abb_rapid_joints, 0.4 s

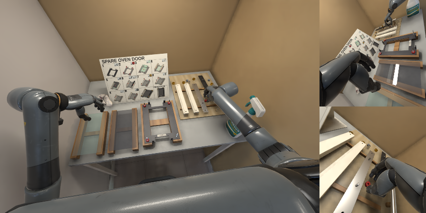R joints 10 41 -16 83 30 -48 20, 600 -411 17, 0 0 -100, 100 -8 0, 26, tips 16 26 124, 25 68 125, 6 68 125, -13 40 67. L joints -1 21 5 135 47 -98 -22, 449 241 207, 0 -1 -100, -70 71 -1, 45, tips 17 -16 124, 26 -78 124, 6 -78 124, -15 -78 121. Torso joints 761. Base. Camera 121 -10 675, 57 -8 -82, -14 -99 0
T_ROB_R: MoveAbsJ [9.7,40.9,-16.2,83.4,30.0,-47.9,20.2], vmax, fine, tool0;
T_ROB_R: g_MoveTo 25.6;
T_ROB_R: Set_thumb [16.3,25.7,124.1];
T_ROB_R: Set_index [25.4,67.9,124.7];
T_ROB_R: Set_middle [5.6,67.7,124.5];
T_ROB_R: Set_ring [-13.1,40.0,66.8];
T_ROB_L: MoveAbsJ [-1.0,21.4,5.3,135.0,47.4,-98.2,-22.0], vmax, fine, tool0;
T_ROB_L: g_MoveTo 45.1;
T_ROB_L: Set_thumb [16.8,-16.0,123.7];
T_ROB_L: Set_index [26.3,-77.7,124.5];
T_ROB_L: Set_middle [5.6,-77.7,124.3];
T_ROB_L: Set_ring [-15.3,-77.7,120.9];
Set_torso [760.6];
Set_base [0.0,0.0,0.0];

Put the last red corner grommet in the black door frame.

T_ROB_R: MoveAbsJ [10.0,39.5,-17.1,80.1,29.3,-45.2,19.6], vmax, fine, tool0;
T_ROB_R: Set_thumb [16.2,25.8,124.1];
T_ROB_R: Set_index [25.8,68.6,124.5];
T_ROB_R: Set_middle [5.6,68.2,124.5];
T_ROB_R: Set_ring [-13.1,40.0,66.9];
T_ROB_L: MoveAbsJ [-1.0,21.4,5.3,135.1,47.4,-98.2,-22.0], vmax, fine, tool0;
T_ROB_L: Set_index [26.4,-77.7,124.5];
T_ROB_L: Set_middle [5.6,-77.4,124.2];
T_ROB_L: Set_ring [-14.9,-77.7,120.8];
Set_base [-0.1,0.0,0.0];
